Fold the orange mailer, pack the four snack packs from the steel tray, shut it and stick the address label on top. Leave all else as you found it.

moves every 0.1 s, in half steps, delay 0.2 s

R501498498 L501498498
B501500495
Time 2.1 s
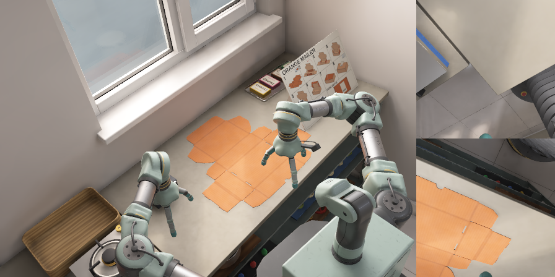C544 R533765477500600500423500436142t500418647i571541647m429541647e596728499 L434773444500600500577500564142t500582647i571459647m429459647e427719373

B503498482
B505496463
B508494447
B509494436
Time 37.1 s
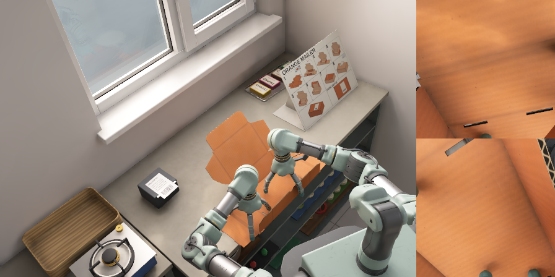C544 R535817499506600494474496404141t500421646i567538648m431540647e593770474 L498821465500600501414500551142t500583646i572457646m429459647e457781411

R517532489 L498522498i483514506m502511501
R512538492i498499501 L498504498t500489501i494506503m507507500
R507532495 L495488497t500485501i498502501m511507500
L493476486499492504500i500501501m513506501
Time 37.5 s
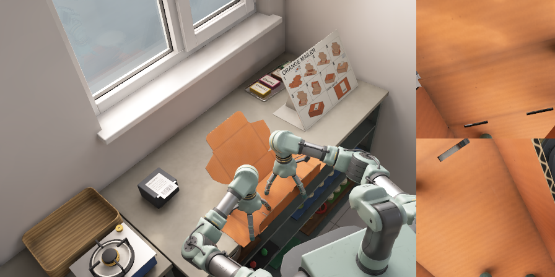C544 R536819498506600494474496404142t500418646i572542647m429541646e596771474 L498820465500600501414500551142t500583646i571458646m428460647e457780412

L493474466502478502500t500496501i494504501m507502502e472474488
Rm501498501 L495476448504464503500t500485503i471517504m524512503e462474476
L495482438504456501500t500505499i501500499m501500499e460478469
L493484435504454501500t500504498i502499497m498498498
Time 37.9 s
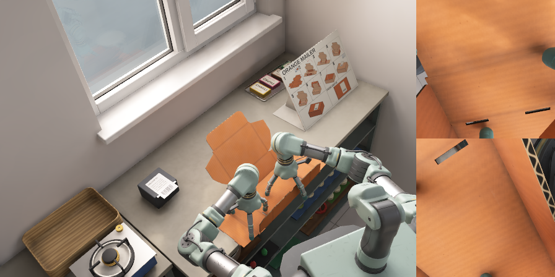C544 R537820498505600496474497404142t500418646i571541647m428542646e598772474 L497818463498600500412499547130t500569647i569460648m439466647e454776412

Rt500501501i498498501m502498501 L493486435504452501500t500505498i507496496
L493486435502452500500t500498499i501499498
L493484435504452501500i498501499
Ri498499501 L493486435504454501500i497502500
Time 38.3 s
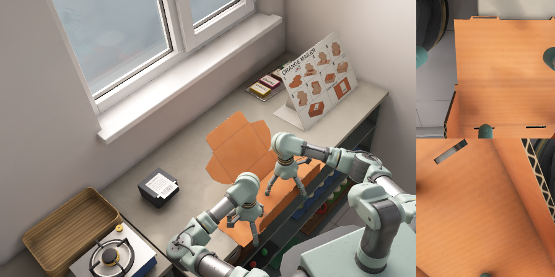C544 R537820497504600496474497404142t500417646i571541647m428541646e598772474 L496815450497600503402497518121t500569647i561465647m443467647e444770404

L495484436504454501500
Rm503498502 L504486433502456498500e475476474
Rt500502501 L529484429502464498500e491474496
L557486443502474500500e514478530
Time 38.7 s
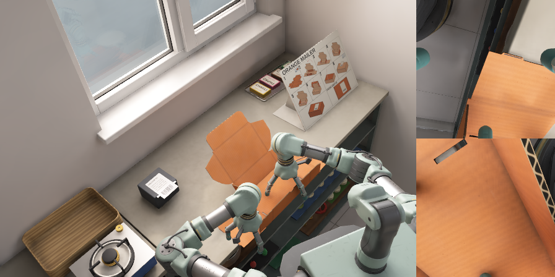C544 R537820497504600496474497404142t500417647i571540647m428541646e598772474 L495812440496600505400496493119t500567646i559466647m442466647e440766400

Ri498500501 L584488487
L577494531500494502500
Rm503497501 L532498552502498502500
Rt500503501 L485500554505500505500
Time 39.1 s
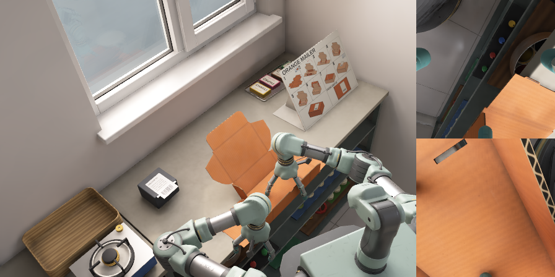C544 R537820497504600496474497404142t500417647i571541647m428541647e598773474 L502810430495600506403497475119t500567646i559466647m442466647e441761403

Rm504497501 L460502555510500510500
L465502560514500513500e505512503
L482502568514500513500m498501500
L501502572511500508500m497501500
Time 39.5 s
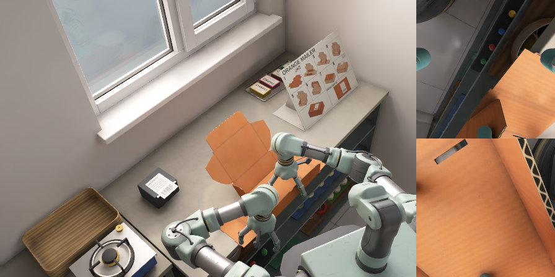C544 R537820497504600496474498404142t500417647i571541647m428542646e598772474 L504810440492599508404494474119t500567646i559466647m443465647e445760409

Ri499500500m504496503 L520500570
L536498563m497501499
Rm505496503 L549498549
Rt500503501 L556498536m498499499e552502544
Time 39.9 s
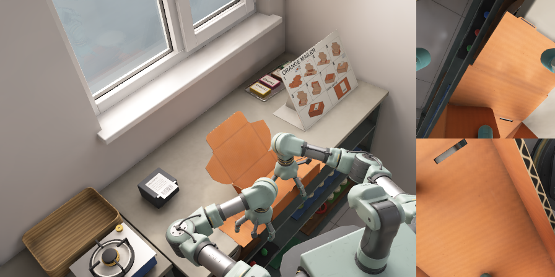C544 R537820497504600497474498404142t500417646i570541647m428542646e598773474 L503811452486598514404490474119t500567646i559466647m442467647e449762413

Rt500504501 L559500523e549502539
L557500510m499497500e546502534
Ri500499500m505495503 L554502497e541500529
L536500493
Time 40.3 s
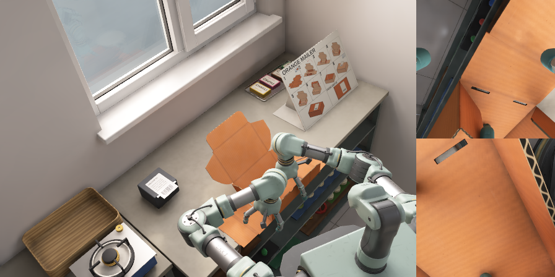C544 R537820497504600497474498404142t500417646i570541647m428542646e599773474 L513810459486598515404490474119t500567646i559466647m441468646e460762422

Rm506495503 L498498500m501498500
L458498503500500500500
L431498496
Ri499498501 L425498478m501499500
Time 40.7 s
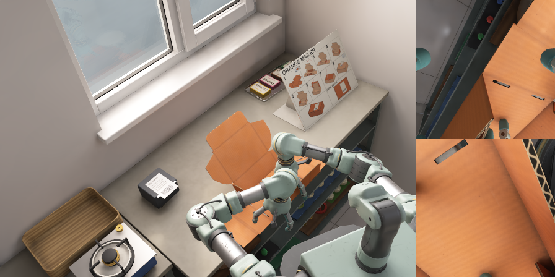C544 R537820497503600497474498404142t500417646i571542646m428542646e599773473 L518811459486598515404490474120t500567646i559466647m440466646e462761424

Rm506494503 L433498459m502500500e440508446
Rt500505502 L445498450t500493500i495503499m506504500
L460494455t500488500i490505499m511507500
Rm507494503 L466490466503500505500i490505500m511507500
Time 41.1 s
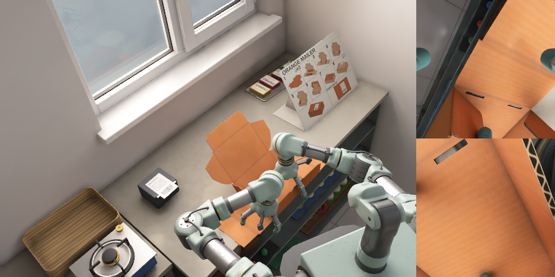C544 R537820497503600497474498404142t500417646i572541646m428542646e599773474 L505810455486598515404490474119t500567646i558467647m442465646e450762414

Ri498499502 L468492469512500513500t500494500i495503500m505503500
Rt500506503 L464498466520500521500t500496500i496503500m504503500
L461508463525500526500t500505500i495503500m505503500
Ri497498501 L460520465525500526500t500493500i480511498m520512498
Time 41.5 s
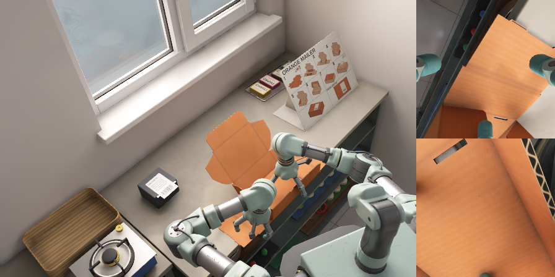C544 R537820497503600496474497404142t500417646i572541646m428542646e599773474 L499809449483597517404488473096t500556646i549472646m452472646e446760410

L463536470522500523500t500498500i499500500m500501500e487530475
Ri497499501 L470548477517500518500t500497500m495497500e492550472
Rt500506502 L480556490510500512500e500562473
Ri499500500m508493503 L488550498
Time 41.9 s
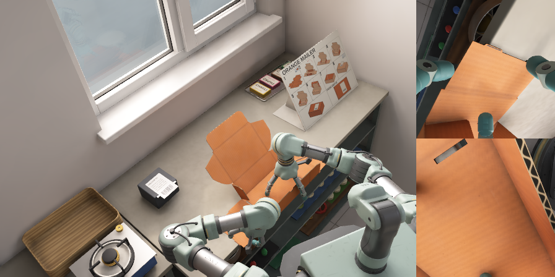C544 R537820497504600497474498404142t500417647i570540647m428542646e598773474 L492812443470590532407479471076t500552647i537478646m463479646e443761406

L496532501
hold
Rt500507502
Rm508493504
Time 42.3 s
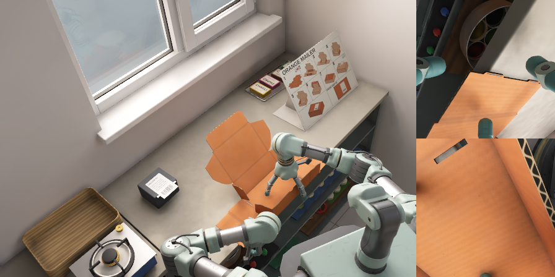C544 R537820497504600497474498404142t500417647i570541647m428542646e598773474 L489821442465587535408475470089t500553647i545474646m454474646e443770402

hold
Rm508492504
Ri500500501
Rm509492504 L502500502
L501500504
Ri498499501
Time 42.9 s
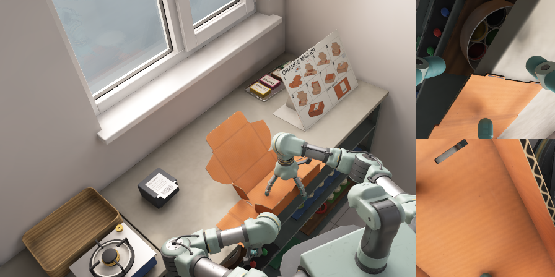C544 R537820497504600497474498404142t500418646i572542646m428542646e598773474 L489821442465587535408475470090t500553647i545474646m454473646e443770402

Rm509491505
Ri498498501
Ri498498500
L500498500
Rt500508503m509491504 L485496515
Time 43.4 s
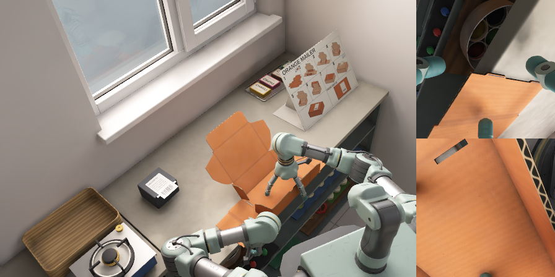C544 R537820497504600496474498404142t500418646i571541647m428542647e599773474 L489821443465587535408475470090t500553647i545474646m454473646e443770402

L467492532500498500500
L460472534503492496500
Rm510490504 L468446524508486493500
Ri500500501 L483424513511480488500
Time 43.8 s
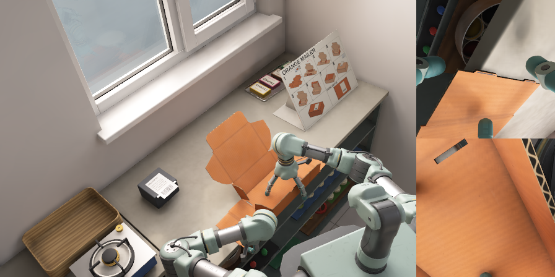C544 R537820497503600497474498404142t500418646i570540646m429542647e599773474 L486821446465587535408475469090t500553647i545474646m454473646e442771400

L492416511512474484500t500501500i501500500e481438502
L498418512509472475500e482444496
Ri498499501 L501422516511470470500t500502500m498499500e487454493
Rt500509503 L506428522509472465500i499500501
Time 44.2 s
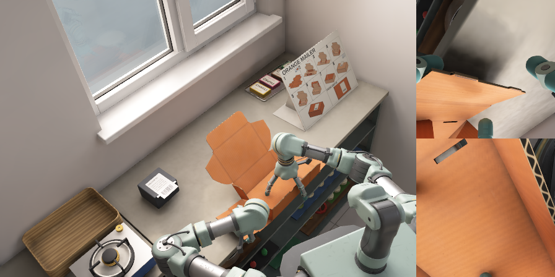C544 R537820497503600497474498404142t500417646i572542646m428541646e599773473 L482807448468588536412486455092t500553647i548473646m454473646e438760399

L507436524508474463500t500502500i500499501
L508446528506478460500i499499501
Ri497498501m512492504 L510458531507478458500t500502500i498499500m498499500
Ri497498502 L511470533507480457500
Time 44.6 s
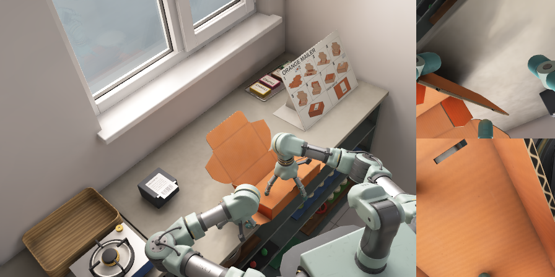C544 R536820497503600497474498404142t500417646i572542646m427540646e598773473 L484796452482591536420507441097t500555647i551472647m453473646e435754397

Rm513492505 L513482535505482456500t500502500i498499500m498499500
Rt500510504m513492505 L513490535505484456500
Ri497498501 L513496535505484456500t500502500i501498500m498499500e498548479
Rm513493505 L512502531505484456500
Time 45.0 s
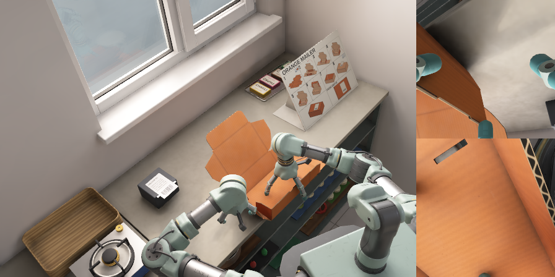C544 R536820497504600497473498404142t500417646i571541647m428540646e598773474 L486792457499592538430527434098t500557647i549472647m451472646e434756394

L512508531503484456500i502497500m498499500
Rt500509503m514492505 L510512529501484455500t500502500i502497500m498499500
Ri500499500m514492505 L510514529501484455500i502497500
L509518526499486455500t500503500i503496500m498499501
